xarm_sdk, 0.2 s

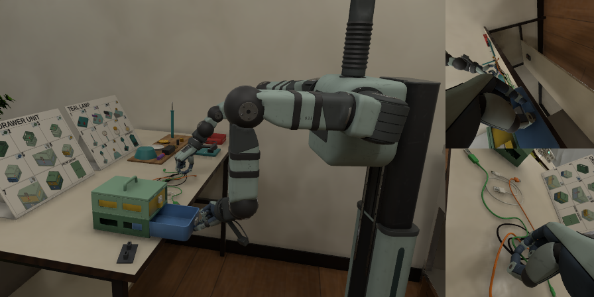R 529 -385 830, 0 -1 -100, 90 44 0, 0, tips 15 32 91, 16 44 92, 6 38 53, -8 36 47. L 464 30 826, 77 -16 -62, 21 98 1, 8, tips 13 -23 105, 13 -51 105, 6 -37 56, -9 -36 50. Base. Camera 459 954 1323, -6 -96 -27, -100 5 4
right.set_servo_cartesian([528.6, -384.7, 830.3, -180.0, 0.4, 116.3])
right.set_gripper_position(0)
right.move_thumb(14.7, 32.0, 91.3)
right.move_index(15.8, 43.7, 92.4)
right.move_middle(5.7, 37.6, 53.1)
right.move_ring(-8.5, 35.5, 47.2)
left.set_servo_cartesian([464.2, 30.4, 825.6, 178.7, 51.8, 166.9])
left.set_gripper_position(85)
left.move_thumb(12.5, -23.3, 104.6)
left.move_index(13.0, -51.1, 105.4)
left.move_middle(5.6, -36.9, 55.9)
left.move_ring(-8.7, -35.5, 49.8)
base.move(0.0, 0.0, 0.0)

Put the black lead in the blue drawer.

right.set_servo_cartesian([529.6, -384.0, 833.1, -179.9, 0.4, 116.3])
right.set_gripper_position(2)
right.move_thumb(15.6, 40.0, 87.4)
right.move_index(17.8, 35.7, 87.7)
right.move_middle(5.7, 37.6, 53.0)
right.move_ring(-8.5, 36.1, 46.5)
left.set_servo_cartesian([464.1, 30.4, 825.6, 178.7, 51.8, 166.9])
left.set_gripper_position(0)
left.move_thumb(12.9, -28.6, 103.5)
left.move_index(13.4, -46.2, 104.1)
left.move_middle(5.5, -36.9, 55.6)
left.move_ring(-8.6, -34.9, 49.4)
base.move(0.1, 0.0, 0.0)
